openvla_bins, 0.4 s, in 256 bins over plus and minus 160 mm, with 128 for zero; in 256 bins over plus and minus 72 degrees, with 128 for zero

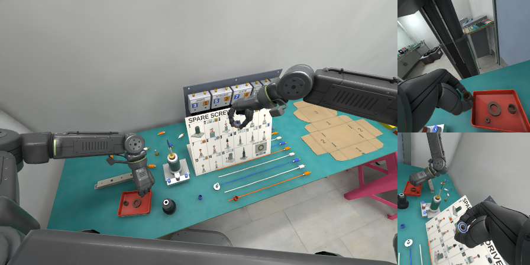R 129 -28 497, -7 71 70, -83 -43 36, 14, tips 13 25 104, 21 51 105, 5 53 105, -9 36 47, -18 35 43. L -222 229 567, -23 72 65, -58 -64 50, 7, tips 13 -25 104, 14 -51 105, 6 -38 53, -8 -35 47, -18 -35 43. Base. Head 4 52. Camera 700, 0 -61 -79

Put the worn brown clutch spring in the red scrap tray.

128 128 128 128 128 128 0 128 128 128 128 128 128 128 128 128 128 128 128 128 128 128 125 161 163 128 140 144 0 128 128 128 128 128 128 128 128 128 128 128 128 128 128 128 128 128 128 128 128
